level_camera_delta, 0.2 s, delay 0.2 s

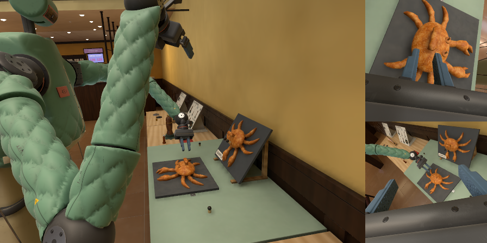R -25 -51 744, 27 45 85, 84 32 -43, 110. L -6 477 1250, 10 71 -70, -96 -11 -25, 26. Camera 1469, -1 24 97, 100 6 0

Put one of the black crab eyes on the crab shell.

R501500502 L514512602499470496500
